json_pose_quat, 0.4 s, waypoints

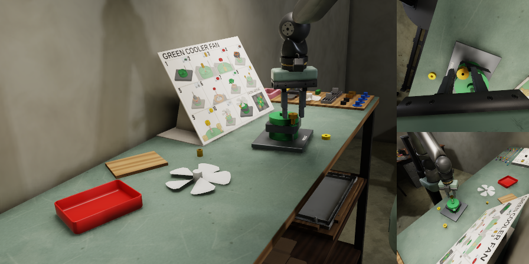R 423 -119 97, 0 0 -100, 85 53 0, 33. Base. Camera 79 846 404, 53 -78 -33, -84 -54 -7
{"arm": {"position": [0.423, -0.119, 0.097], "rotation": [0.001, -0.486, -0.874, -0.002], "gripper": 0.033}, "base": [0.000, 0.000, 0.000]}

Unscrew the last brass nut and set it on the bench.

{"arm": {"rotation": [0.000, -0.812, -0.584, 0.001]}}
